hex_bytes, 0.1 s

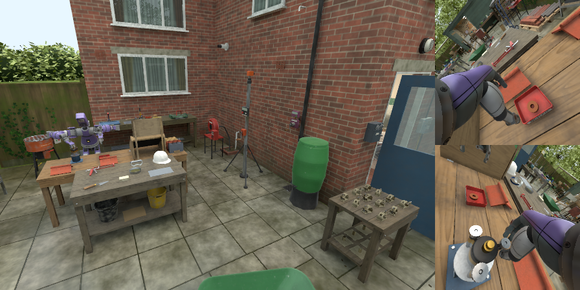R -2089 1122 2877, 0 100 0, 98 0 -21, 29, tips 15 24 124, 24 69 125, 6 69 125, -10 40 65. L -1779 1094 3089, 9 100 1, -43 3 90, 49, tips 15 -3 124, 15 -90 125, 6 -44 74, -10 -40 66. Base. Camera 2097, 0 34 94, 100 -1 0

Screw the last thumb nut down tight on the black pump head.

7F77FB8057F27FD5AFCAE8008008008008008008008008008008008008008008008008008007C3800800800800800800800800800800800800800800800
